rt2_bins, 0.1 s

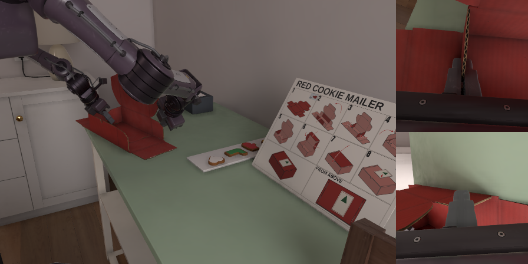R 537 -117 67, 34 67 -66, -11 -67 -74, 0. L 515 175 23, 55 -9 -83, -15 -99 0, 2. Base. Camera -273 -909 475, 73 57 -37, 62 -79 0

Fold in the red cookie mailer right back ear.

0 121 133 127 123 128 127 254 128 128 128 128 128 128 255 128 128 128
